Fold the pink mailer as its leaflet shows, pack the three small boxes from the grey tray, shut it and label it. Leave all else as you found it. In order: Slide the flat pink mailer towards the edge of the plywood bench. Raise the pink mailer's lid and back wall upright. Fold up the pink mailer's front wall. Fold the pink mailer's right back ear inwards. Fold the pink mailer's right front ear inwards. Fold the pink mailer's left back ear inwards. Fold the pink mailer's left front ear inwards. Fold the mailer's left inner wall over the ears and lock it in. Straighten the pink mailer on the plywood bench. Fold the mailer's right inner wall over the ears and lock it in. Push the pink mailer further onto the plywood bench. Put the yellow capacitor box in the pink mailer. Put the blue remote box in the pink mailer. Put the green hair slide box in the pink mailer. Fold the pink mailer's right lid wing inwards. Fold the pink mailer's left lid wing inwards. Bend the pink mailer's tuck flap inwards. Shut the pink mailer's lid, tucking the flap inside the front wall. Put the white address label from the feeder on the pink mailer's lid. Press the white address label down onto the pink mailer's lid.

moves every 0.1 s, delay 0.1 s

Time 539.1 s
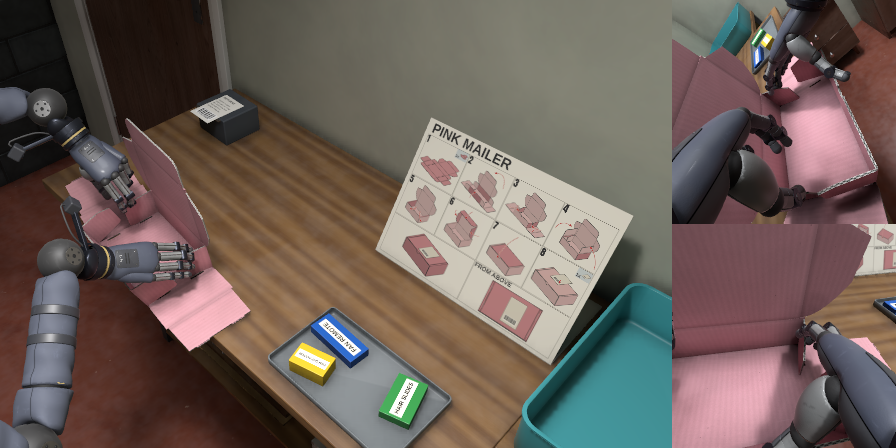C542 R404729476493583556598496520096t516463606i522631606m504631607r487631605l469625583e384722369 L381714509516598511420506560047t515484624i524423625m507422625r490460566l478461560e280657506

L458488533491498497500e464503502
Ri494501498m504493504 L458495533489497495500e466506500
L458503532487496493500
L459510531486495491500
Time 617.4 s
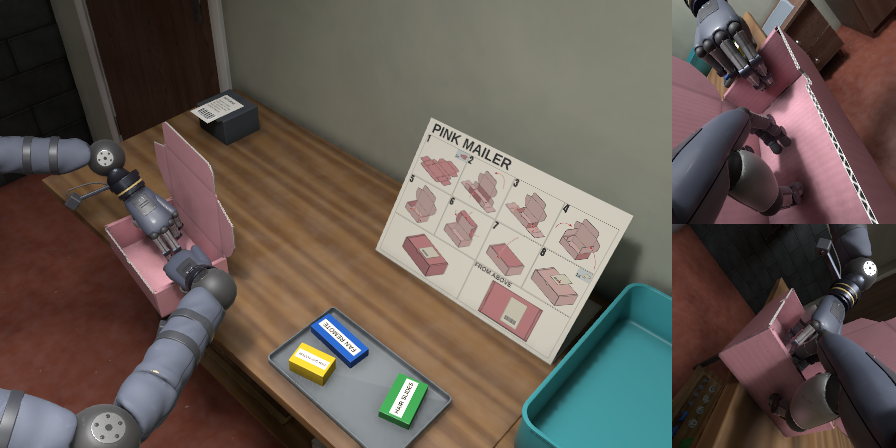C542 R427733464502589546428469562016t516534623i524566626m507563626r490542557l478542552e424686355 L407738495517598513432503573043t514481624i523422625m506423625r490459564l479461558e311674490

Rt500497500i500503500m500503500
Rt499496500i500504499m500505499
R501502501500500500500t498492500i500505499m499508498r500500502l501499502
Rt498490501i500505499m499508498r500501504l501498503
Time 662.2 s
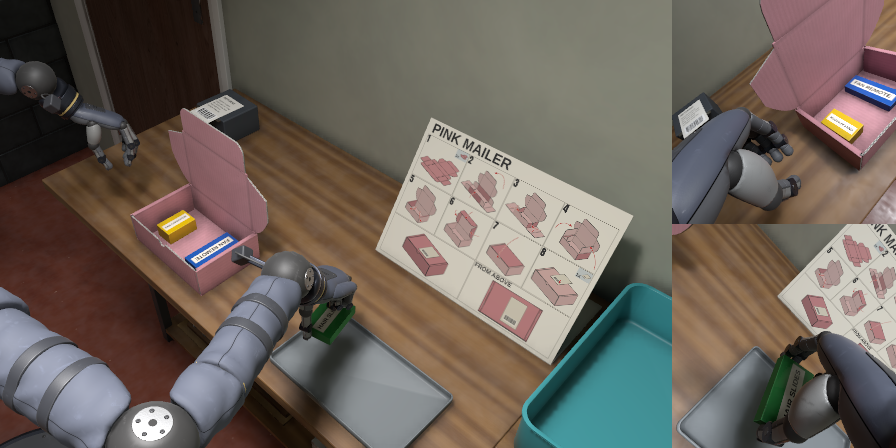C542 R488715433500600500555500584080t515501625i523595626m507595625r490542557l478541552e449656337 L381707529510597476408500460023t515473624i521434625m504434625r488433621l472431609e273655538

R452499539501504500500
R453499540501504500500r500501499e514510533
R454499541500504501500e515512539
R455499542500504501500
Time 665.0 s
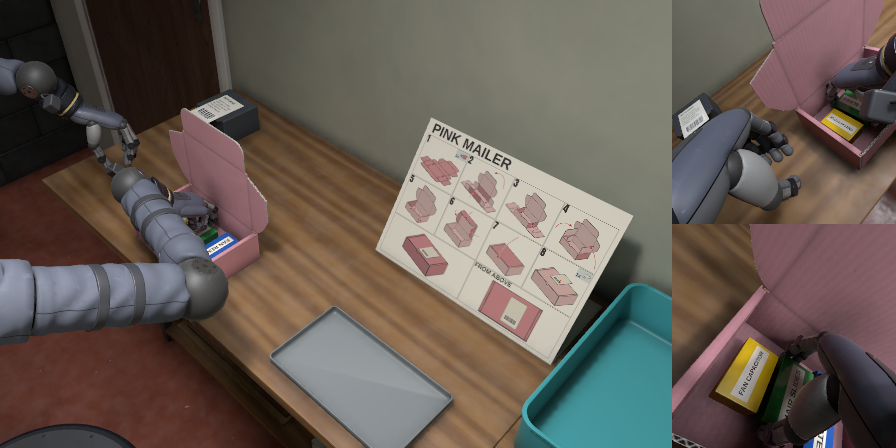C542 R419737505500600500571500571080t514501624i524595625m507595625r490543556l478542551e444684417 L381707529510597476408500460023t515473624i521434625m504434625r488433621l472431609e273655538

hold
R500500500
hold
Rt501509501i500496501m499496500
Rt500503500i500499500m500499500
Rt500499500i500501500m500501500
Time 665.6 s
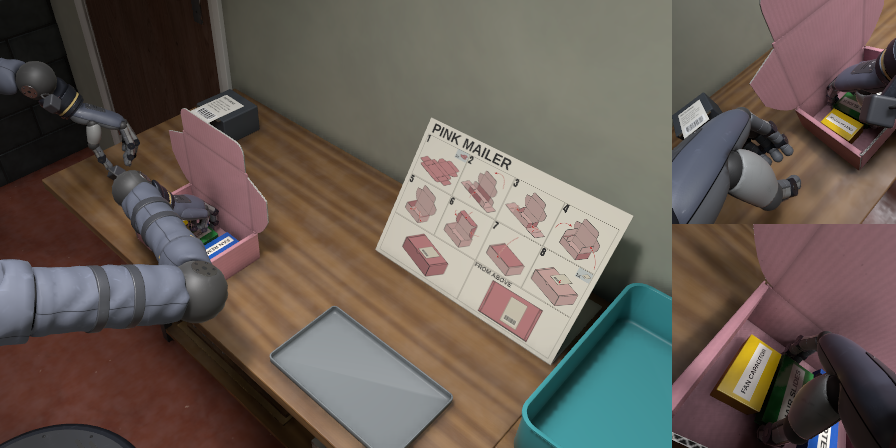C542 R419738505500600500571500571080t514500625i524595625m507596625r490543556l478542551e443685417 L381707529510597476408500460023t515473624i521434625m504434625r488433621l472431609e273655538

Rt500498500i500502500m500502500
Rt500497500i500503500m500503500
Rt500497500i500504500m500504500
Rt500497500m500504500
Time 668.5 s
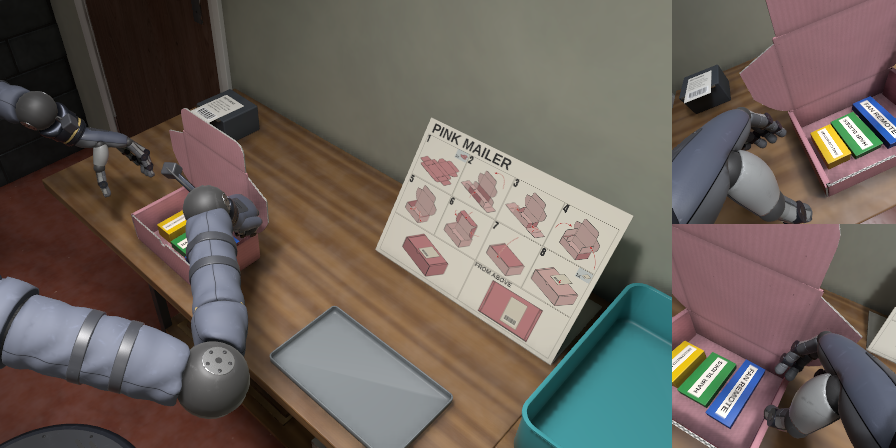C542 R445712479466591524562503578036t515521624i524572625m506572625r490540566l479539559e457674368 L388712518525593473428499430084t515503624i521404626m504404625r488403622l472403606e281662539

R526497476508497509500i500501500 L513506499499495499500
R526497476507498509500m500501500 L514506503
R528497483506498508500 L513505505
R528498492506498507500 L512506506
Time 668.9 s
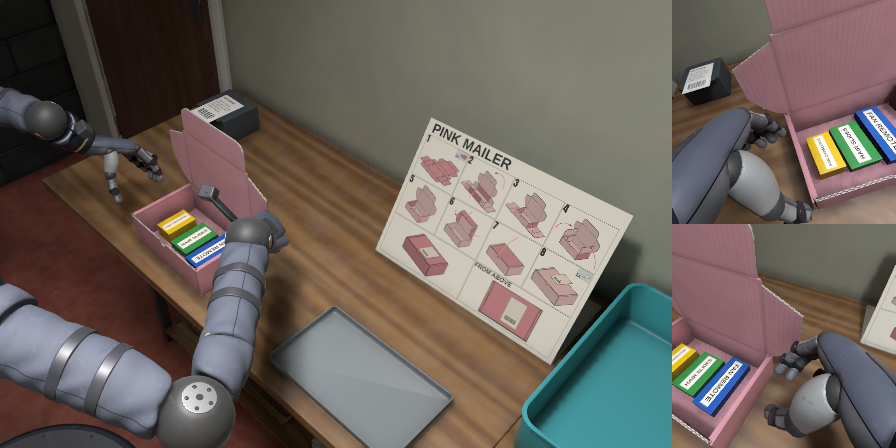C542 R455711469453582532559501581036t515521625i524572625m506572625r490540566l479539559e454670353 L394714517528592473434498425084t515503624i521404626m504404625r488403622l472403606e288666540

R525500504504498505500r501500500e502503508 L510507504
R521502514 L508507501
R519502519 L506507500e507499501
R516502520 L504507499e506501500
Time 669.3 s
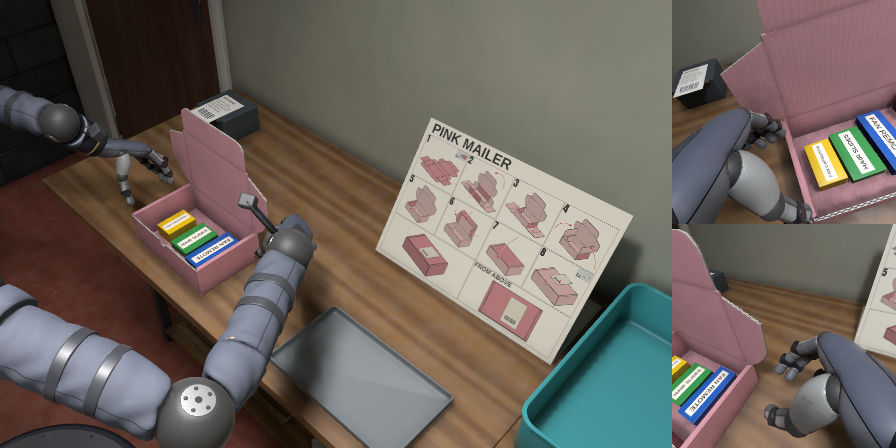C542 R467710470447577536556501583036t515521625i524572625m506572625r490540566l479539559e455671356 L398717518528592473434498425084t515503624i521404626m504404625r488403622l472403606e292668540

R509501521500500500500 L502508499500500500500e504504499
R501501520 L500510499
R493500517 L500511500
R488500513 L500511500
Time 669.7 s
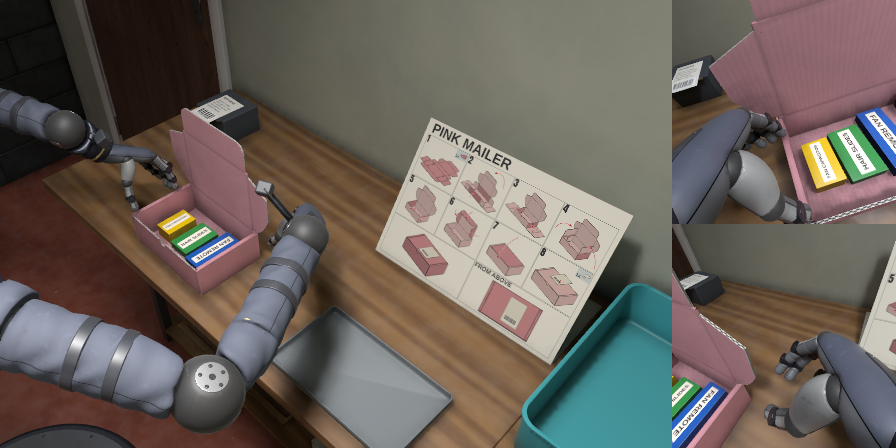C542 R471711479446576536556501583036t515521625i524572625m506572625r491540566l479539559e457674366 L400721518528592473434498425084t515503624i521404626m504404625r488403622l472403606e293669540

R485500511 L499512499
R487500510 L499516499
R493501507 L499517498t499498501
Lt498497501
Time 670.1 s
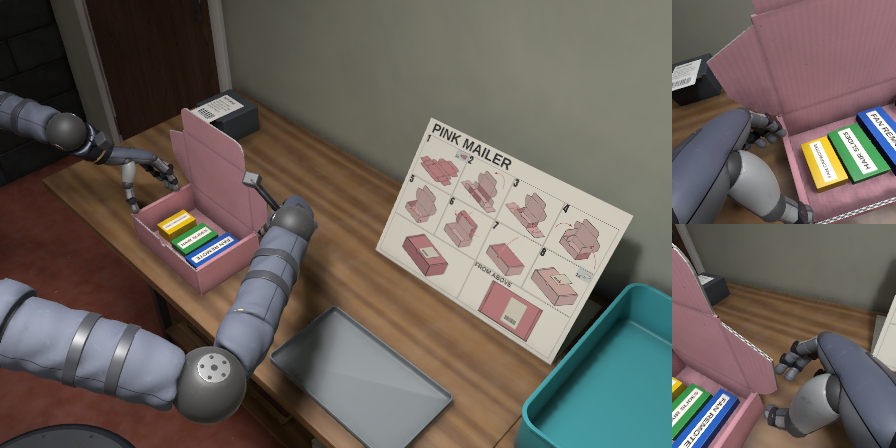C542 R466711483447577536556501583036t515521625i524572625m506572625r491540566l479539559e457675369 L400722519529592472434498425086t516505624i521404626m504404625r488403622l472403606e293669540

R501501502 Lt497496501
Li498499500
R501501500
R498501496 Lt496495500
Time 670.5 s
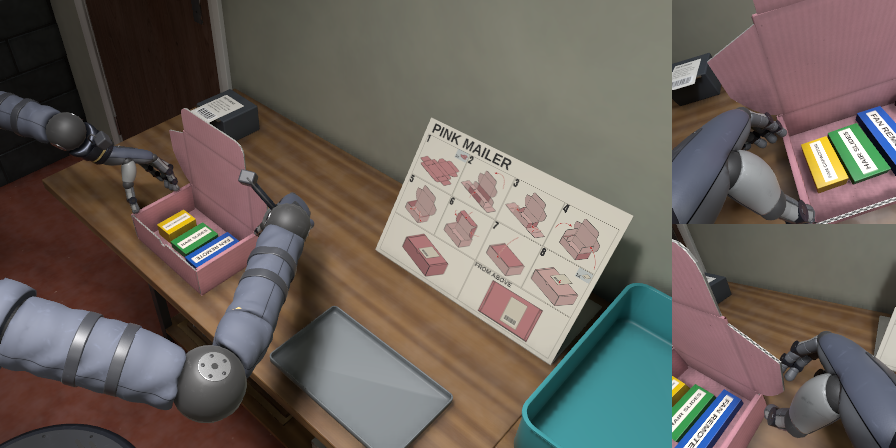C542 R464711484447577536556500583036t515521625i524572625m506572625r491540566l479539559e457675369 L400722519529592472433498425085t517504624i522404626m504404625r488403622l472403606e293669540

R495501492 Li498499499
R493501491 Lt496495500
R492501491 Lt495495501
R490501493500501501500 Lt495494501
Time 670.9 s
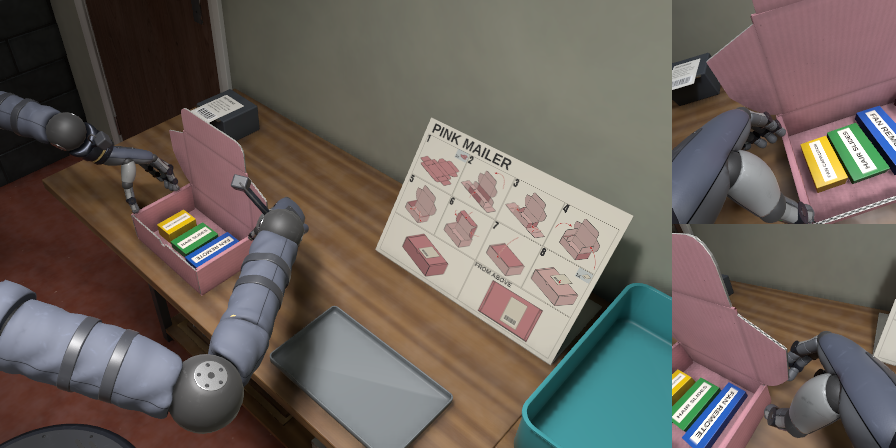C542 R461710480447577536556500583036t515521625i524573625m506572625r491540566l479539559e456674365 L400722518528592472433498426086t516504624i521403625m504404625r488403622l472403606e293669540

R488502494500501500500
R487502496501503499500 Li499500501
R486501499502504499500i500498500 Lt495493501
R485501501503505499500 Lt495493501
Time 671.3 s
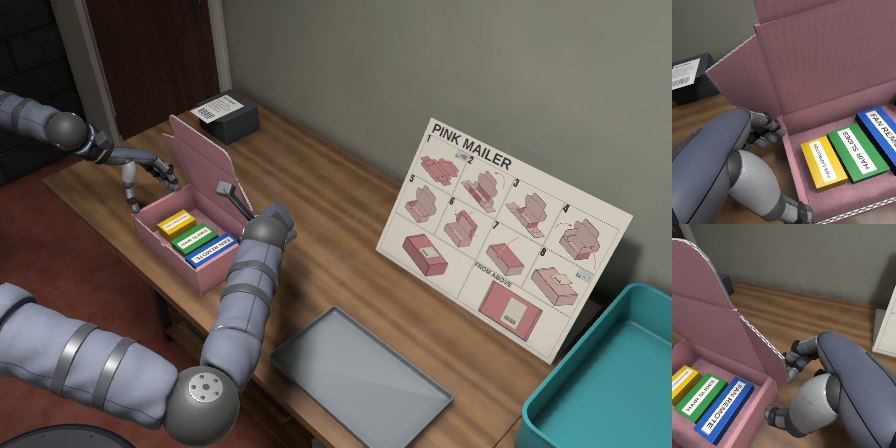C542 R456711478449577539560499580037t515521625i524574625m506572625r491540566l479539559e456673360 L400722518528592471433497425086t516504624i521403625m504404625r488403622l472403606e293669540

R484501502503506498500i500497500
R482501504503508497500i500496500 Lt494492501i500501500
R481501506504510497500
R480502509505513496500i500496500 Lt497492501i501500500
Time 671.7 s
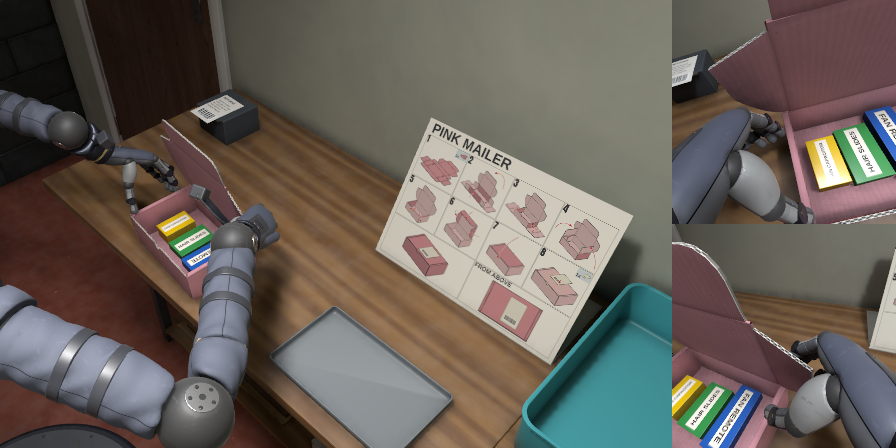C542 R450710478457577548568492573037t515521625i524574626m506573625r491540566l479539559e454674357 L400722518527592470433495426088t515507624i520403626m504404625r488403622l472403606e294669540

R477502514505515495500i500495499r499500501e491529511 Lt499489502i501502501m500502500
R475502518506515495500i500493499 Lt500485502i502504501m500503500
R475504521506515495500i500491499m500498500
R477506522505515495500i500488499m500496500r500501501 Lt500484502i504505501m500502500
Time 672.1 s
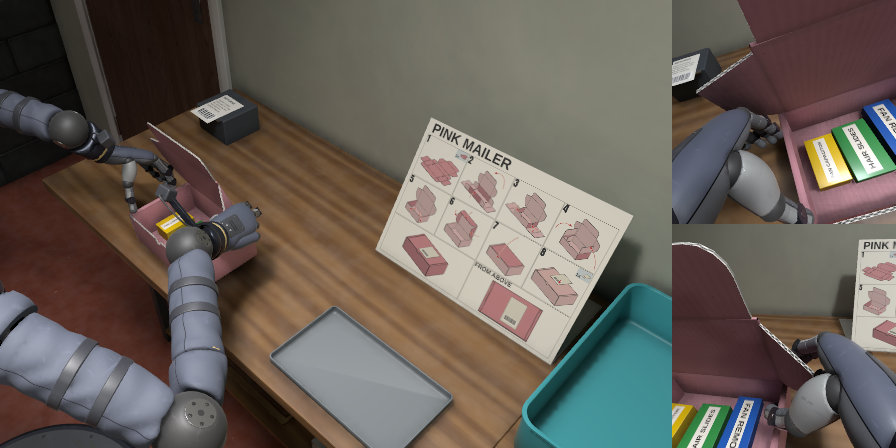C542 R445709482478574563583480553041t515521625i523579626m506576625r490540566l479539559e450685359 L399723519526592471434494425088t515508624i516404626m504406625r488403622l472403606e293669540

R479506524505514495500i501486499r500501501 Li505505501
R481508526505513494500i501484498m500494499 Lt499486502i506504501m501500500
R483509528505511494500i501481498m501493499e478532538 Lt499488502m501499500
R486508526504507495500i501478498e483522532 Lt498489501i508503501
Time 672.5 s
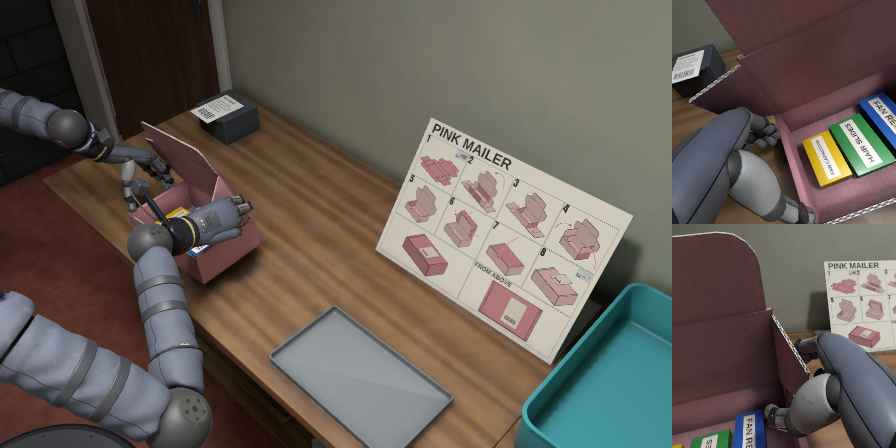C542 R442710490504569572591467527044t515521625i522584626m506575626r490540567l479539559e442702371 L398723521526592471436493423087t517507624i513403625m502406625r488403622l472403606e293668540

R490508523502503496500i502474497m500495499r500500499e488513524 Lt498491501m502499500
R493507518501500497500i502470496 Li509502501
R494507515i502468495m500500499 Lt496492501
R493507512499496500500i502466494m500503500 Lt496493501m503499500
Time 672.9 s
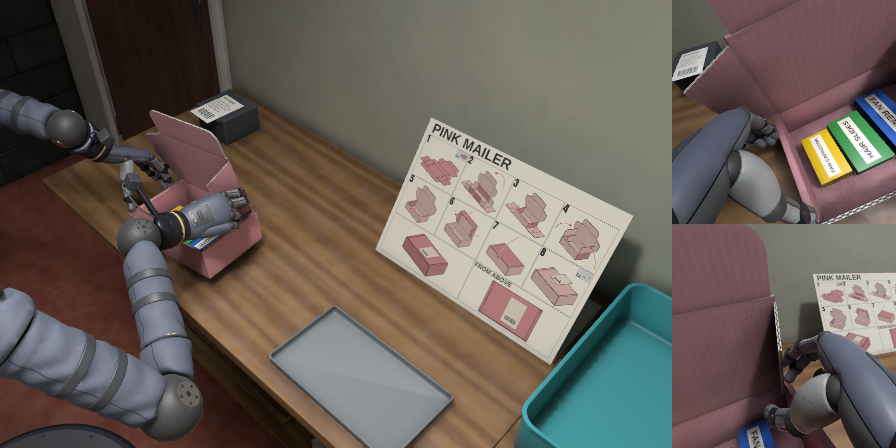C542 R442710496516565574590460516042t515521625i521586626m506569625r490540566l479539559e436708381 L397723521526592471437493422088t519507624i511403624m501406625r488403622l472403606e292669540

R492506510i501464493
Ri500463492 Lt496494501
Ri499462490
Ri498461489
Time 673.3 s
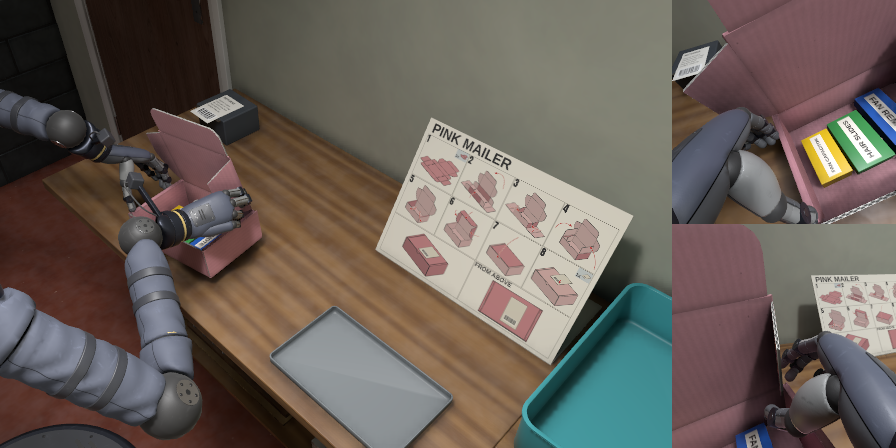C542 R443710497518564574590459514041t515521625i523582626m506572625r490540566l479539559e436708382 L397723521526592472438493422088t519507623i511403624m501405625r488403622l472403606e292669540

R488507507498493502500
R484506498495486505500i497463489 Lt496494501i510501501
R481505488492478509500
R480504481491474511500 Lm503498500
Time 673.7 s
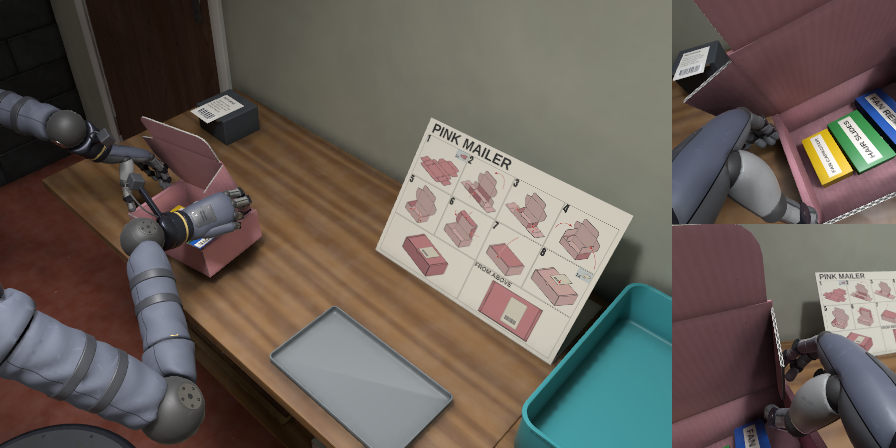C542 R442709494510567574590463522040t515521625i524580626m506572625r490540566l479539559e438707379 L397723521526592471438493422088t518507623i511403624m501406625r488403622l472403606e292669540

R478505477491473512500 L509510487
R479506474490474511500e522458461 L507503490
R479507475490476510500e518457466 L504495493
R481506488494482507500t500503499i499480495 L499486497
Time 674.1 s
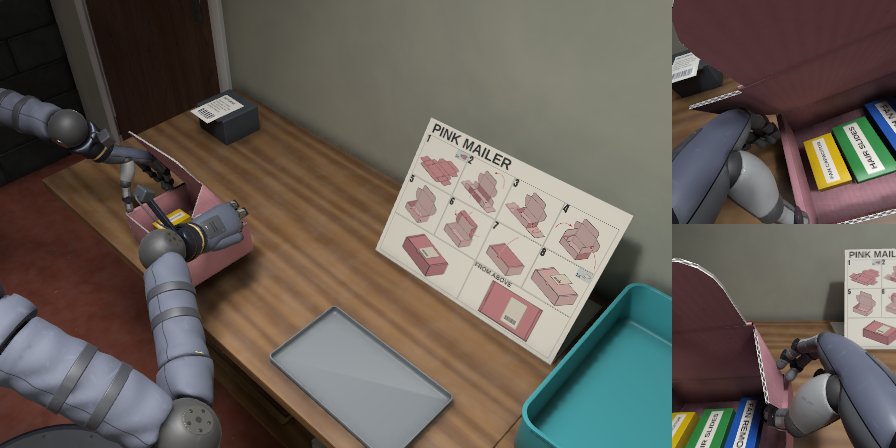C542 R439709480480574565584479550043t516517625i525578626m506572625r490540566l479539559e447692361 L398722519524592470435493424088t508508623i515404625m503405625r488403622l472403606e293668540

R486504499t500519497i498493499m500496499r500500499l500500499 L496480499
Rt502529494i499510503m500490497r500500497l500500497 L496484496t501500501i506504502
Rt503528493i499507503m500489497 L501492494t500501500i506506502
Rt501510498i500507502m500495499r500500497l501501497 Li507507503
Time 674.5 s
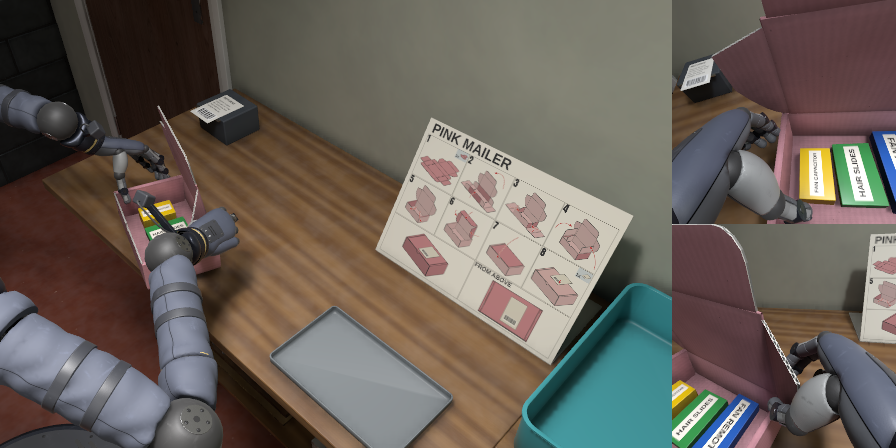C542 R435709478470575560579484560016t516534622i522564622m506565623r490540564l479539557e449685356 L395717520527592473436496423087t515503625i515399624m503403625r488403622l472403606e289666540

R497502503t499498502i501502502m500498501r500500497l501501498 Li508509503
Rt498490504i502504502m500502502l501501498
R495503503498499500500t498491503i502505502m500503502r500500497l500500498 L502500495499503498500i509510502
R494504504498499499500t499493502l500500498 L502504495499503497500i509510502
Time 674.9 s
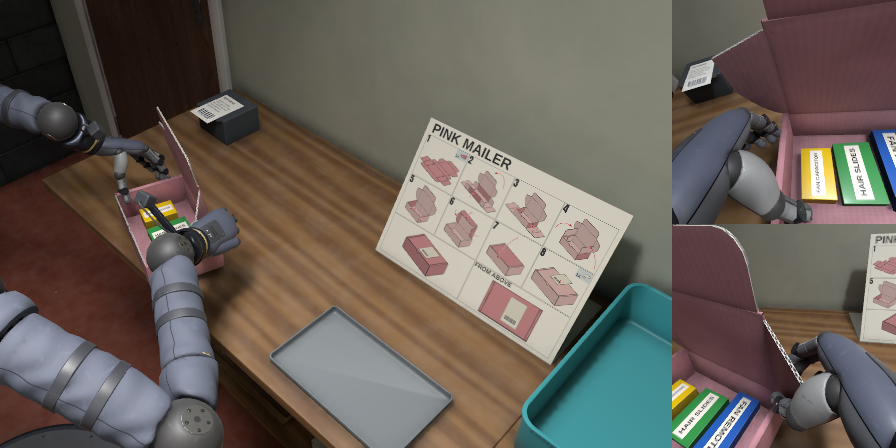C542 R436710477470575559579484560016t515534623i522566623m506563624r490540561l479540555e450684355 L396717521528592473436497423086t515503624i516400625m504404625r488403622l472403606e289666540

R494505506498498499500t500496501i502506502m500503501r500501498 L501507495498503497500i510510501
R493506506497498499500t500497500r500501500l500500501 L501508495498504496500i510510501
R493506506497499499500t501498500i502505501r500501502 L502507495498504496500i511510501
R493505506498498499500m500501500l500499503 L503505494i509509502
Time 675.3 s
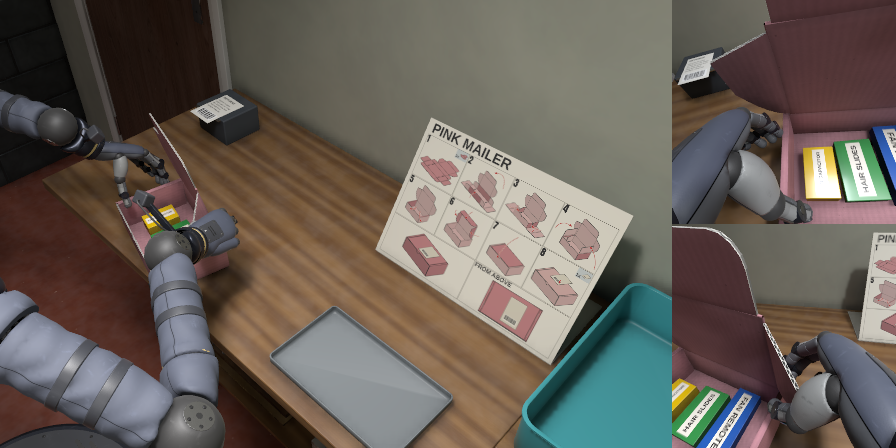C542 R435711478472577557578484560024t514528624i522569624m506566625r490541559l479540553e450685357 L395721522530591472437497423084t515503624i518403625m504404625r488403622l472403606e287668539

R498504507499496499500i502505501r500500503 L505501492499502497500i510509502
R504503508500494500500m500501500l501499502 L507499490499500497500
R509502510500492501500r500499502l501500502 L509498489499498498500i510509501
R511502512500491501500 L511497489500497498500i510509501
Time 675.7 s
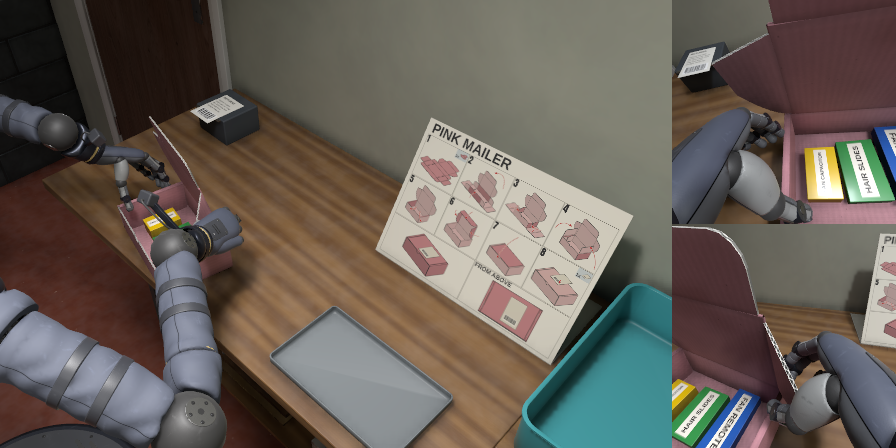C542 R438712479471579555576484563026t515527624i522570624m506567625r490541563l479539557e450685358 L395723522532590472440496420084t515503624i520404625m504404625r488403622l472403606e287670539

R512502513500490501500r500500501 L512497488500496498500e515504501
R513502514500489501500r500500501 L512496488500496498500
R513501514500489500500t500499500l500500501 L512496488500496498500
R511501514500489500500 L513497488500496498500
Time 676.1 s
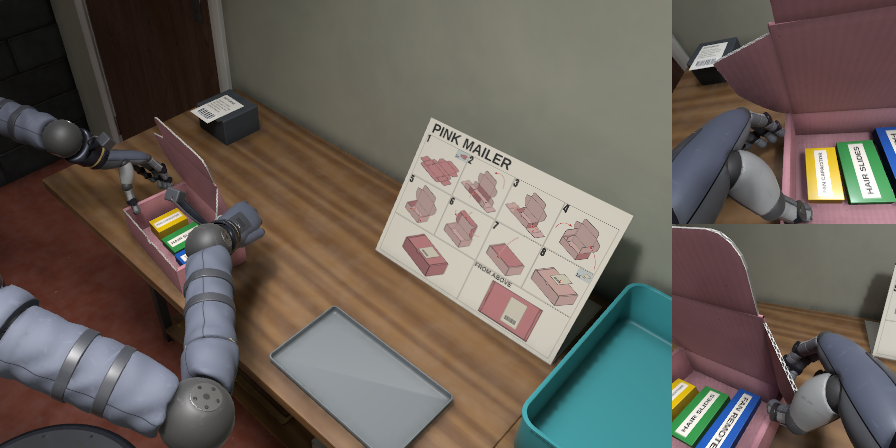C542 R445712483464579551568484572027t515527624i522570624m506567625r490540564l479539558e453679360 L398723520535591476450496413084t515503624i521404625m504404625r488403622l472403606e292672539

R509502513500490501500 L512496488500497498500
R507502512500492501500 L511496489500498497500
R503501510500493500500 L510496490500499497500i509508502
R500501509500494500500 L509496491500501498500
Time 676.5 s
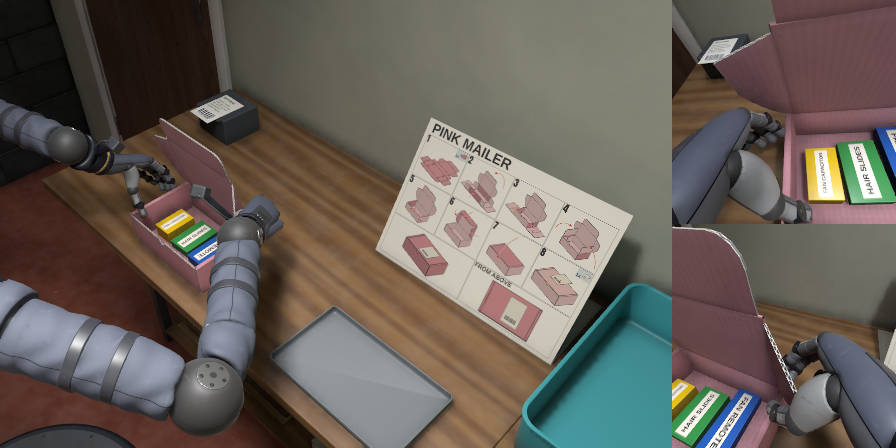C542 R452713487459579547560484579028t515526624i522570624m506567625r490540564l479539558e456675364 L401724518538590480460497408084t515503624i521404625m504404625r488403622l472403606e298675538

hold
hold
L505496493500504498500
hold
Li508509501
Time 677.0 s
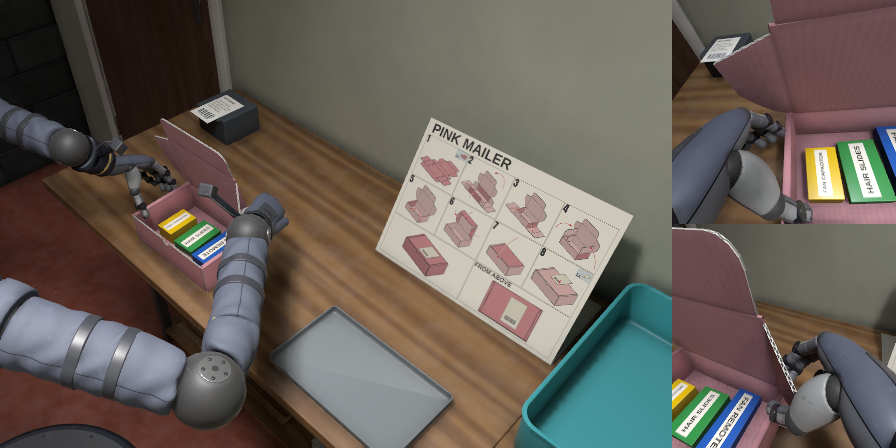C542 R453712487458579546558484580028t515526624i522570624m506567625r490540564l479539558e457674366 L402723518538590481462497408084t515503624i521404626m504404625r488403622l472403606e300676538

R493502504
R495502503 L504496495
R497502502 L502496497i508508500
R499501500 L501496498
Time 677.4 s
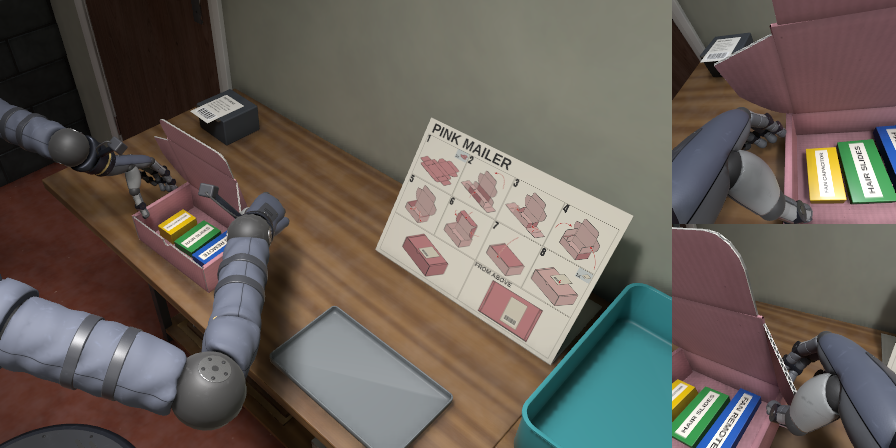C542 R454712487458579546558484580028t515526624i522570624m506567625r490540564l479539558e457673366 L402723518538590481462497408083t515503624i522405626m504404625r488403622l472403606e300676538

R500501499 L500496499
R501501496 L500494499i505503500
R503501493 L500491498i503502500
R504501489500501501500e500494490 L499490500500503500500i498496500
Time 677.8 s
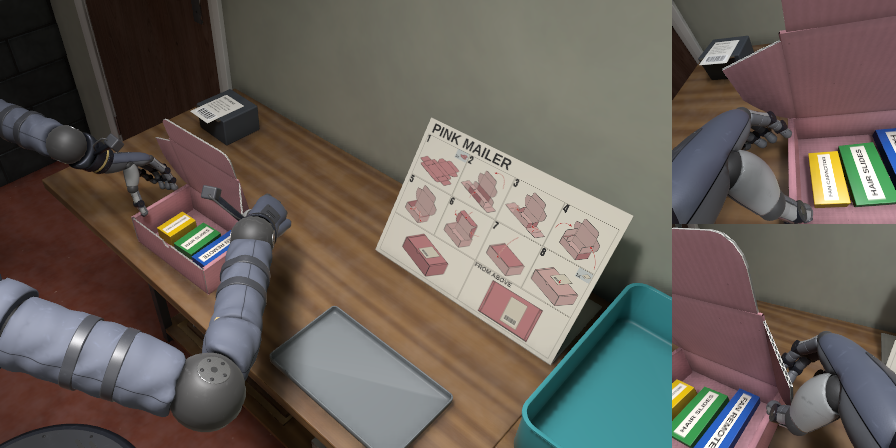C542 R454713486457578545557484581030t515526624i523573625m506567625r490540564l479539558e457673365 L401722518539590480460497408081t515503624i528410626m504404625r488403622l472403606e298675538

R505500487501504502500t500496500i500498500m500505500r500500502l500500501 L499491501501504500500i495494500
R506499487502506503500 L499494501501508501500i494494500
R505500487502506503500i500499500 L499498502502513502500i495497499
R503499492501504502500 L498500502502515503500e492488503
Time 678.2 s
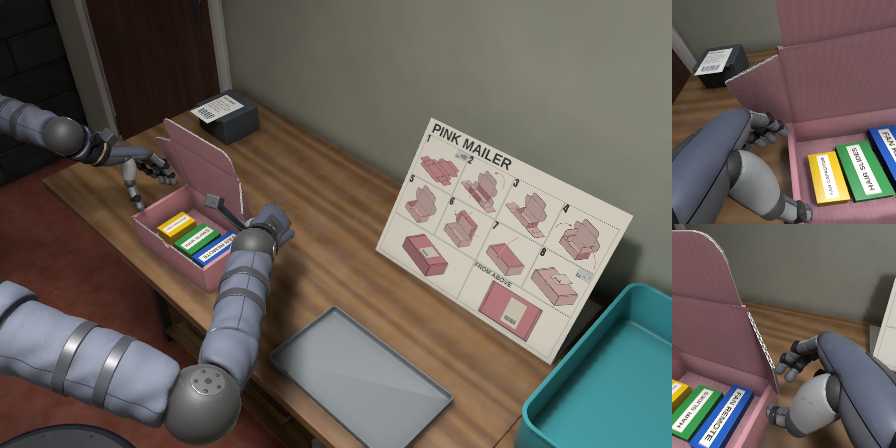C542 R457713481458576549562485577034t515523624i524572625m506571625r490540566l479539559e456671359 L401718518536591477451498413084t515503624i524405626m504404625r488403622l472403606e297673539

L498501501502514503500i498499500
L499500501501509501500
hold
hold
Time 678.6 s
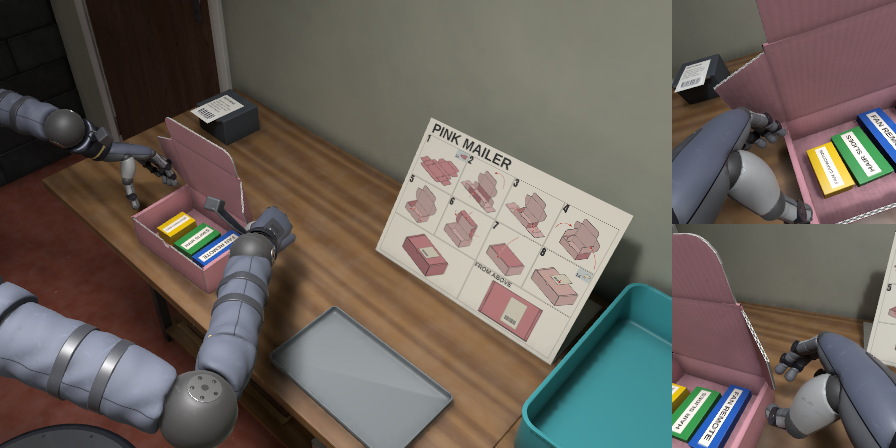C542 R457712479458575551564485575035t515522624i524572625m506572625r490540566l479539559e455671357 L400719519529592474438498422084t515503624i521403625m504404625r488403622l472403606e294669540

L500503497500499500500
L501508494500498500500
L501511495
L500512498
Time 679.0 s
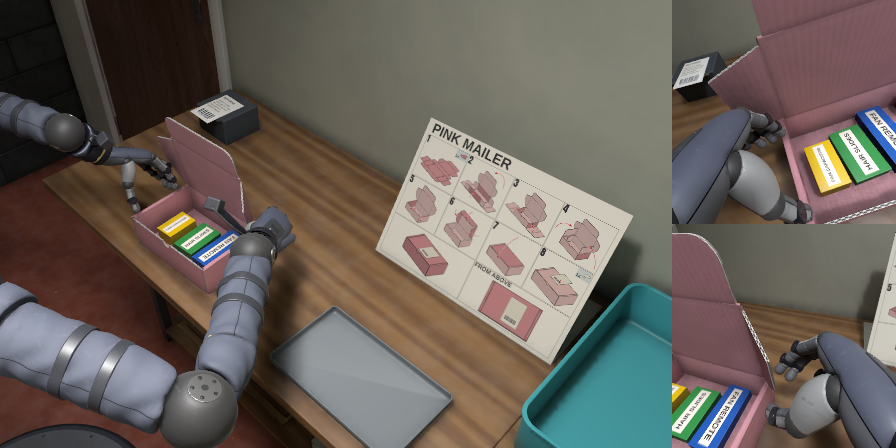C542 R457712479458575551564485575035t515522624i524572625m506572625r490540566l479539559e455671357 L400720517530592474438498421084t515503624i521403626m504404625r488403622l472403606e295670540

R500500500 L499512500
L499516499t499498500
L499517498
Lt497497501
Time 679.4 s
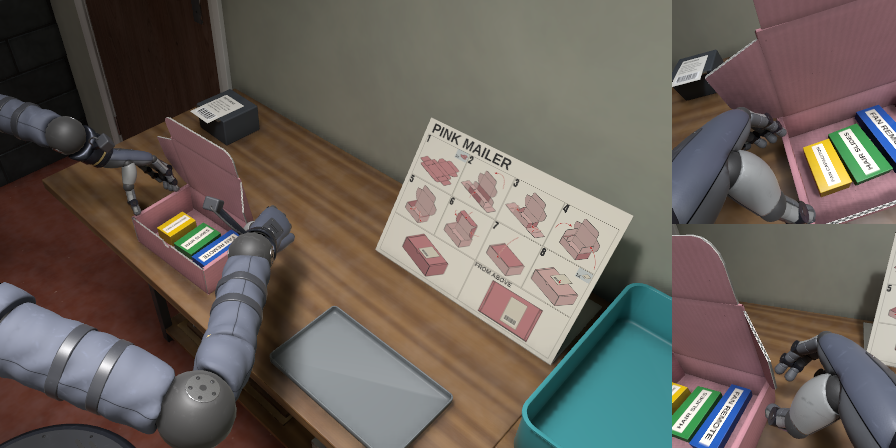C542 R457712479458575551564485575035t515522624i524572625m506572625r490540566l479539559e455671357 L400722517531592474438498421086t518505624i522403626m504404625r488403622l472403606e295671539

Lt496497501i499501500
Lt495496501
R501501501
R496502499501501500500 Lt494495500
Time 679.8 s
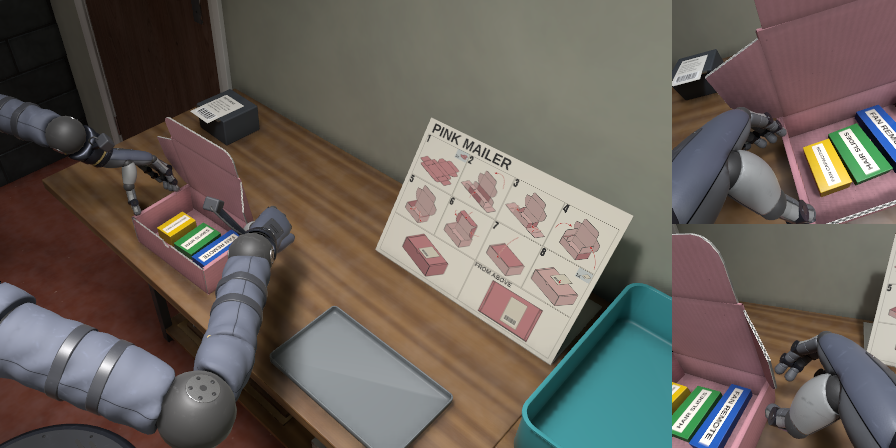C542 R457712479458575551564485575035t515522624i524572625m506572625r490540566l479539559e455671357 L400722518531591473438498421086t518505624i522403625m504404625r488403622l472403606e294671539

R492503498
R489503498501502499500 Lt493495500
R488503500501503499500 Lt493494501i498501500
R487503501502505499500 Lt493494501
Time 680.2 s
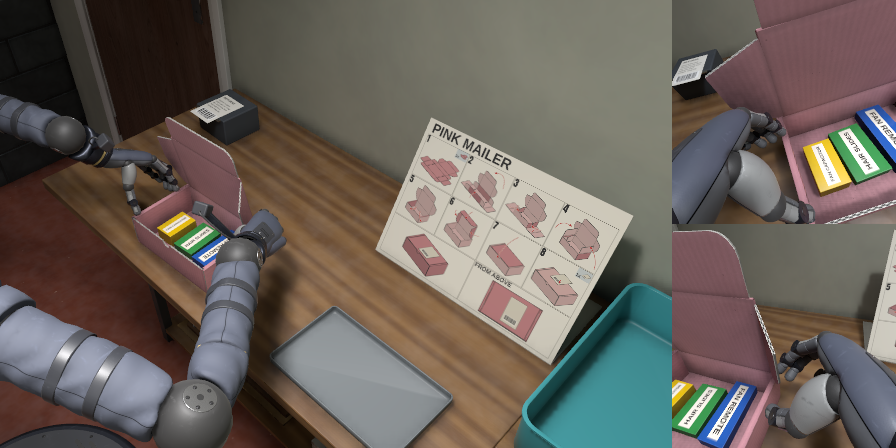C542 R453713478460575553566483573036t515522624i524573625m506572625r490540566l479539559e454673355 L400722517531591473438498421086t517505624i522403625m504404625r488403622l472403606e294671539

R486502503503507498500i500499500 Lt492494501i498502500
R484502506504509497500
R483502509505512496500i500498500 Lt492493500
R484501511505514496500
